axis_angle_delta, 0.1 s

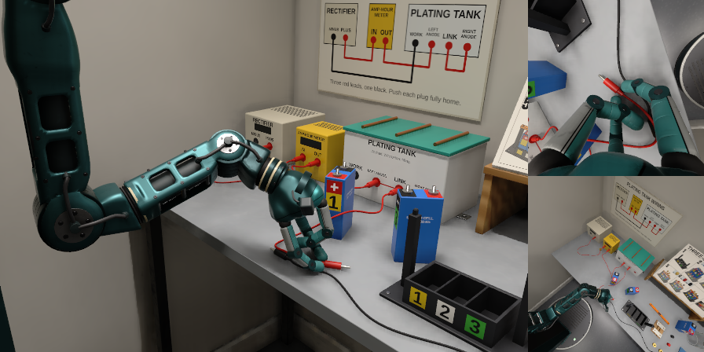R 395 -218 20, 22 -42 -88, -41 78 -47, 27, tips 0 29 106, 16 9 152, -16 9 152. Base. Camera -183 -644 437, 67 66 -35, 70 -71 0

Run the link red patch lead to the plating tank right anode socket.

position: 0.1 0.0 -0.2; rotation: 0.85 -0.50 0.14 0.2; gripper: 0.5; thumb: 0.0 0.0 -0.1; index: -1.8 -1.0 -1.0; middle: 1.9 -1.1 -1.1
base: 0.0 0.0 0.0
